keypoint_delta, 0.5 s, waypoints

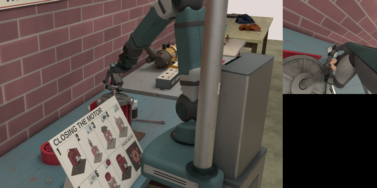R -104 532 1486, -3 100 -2, -55 0 84, 5, tips 12 32 106, 25 61 108, 6 44 69. Base. Camera 720, 1 34 94, 100 -2 0

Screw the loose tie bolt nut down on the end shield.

R500500500496500505502500496t501509499i498489498m500500499 B500500500
